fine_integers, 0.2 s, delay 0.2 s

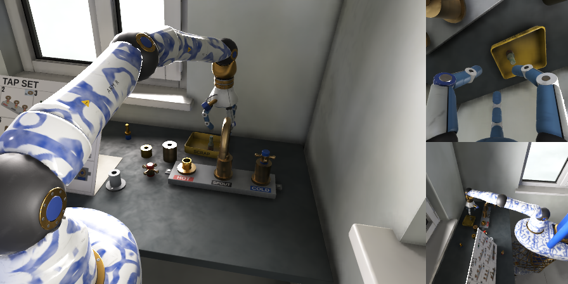R 722 -14 112, 10 -2 -99, 68 74 5, 61, tips 0 -39 146, 34 19 146, -33 19 146. Base. Camera -78 -299 564, 79 32 -52, 40 -91 6
72222,-1364,11152,11065,28285,223,6130,0,-3865,14627,3385,1918,14625,-3328,1913,14643,0,0,0

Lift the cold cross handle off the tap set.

70135,-9841,14496,12739,28021,95,6147,0,-3879,14624,3407,1918,14618,-3343,1932,14636,-11,10,2
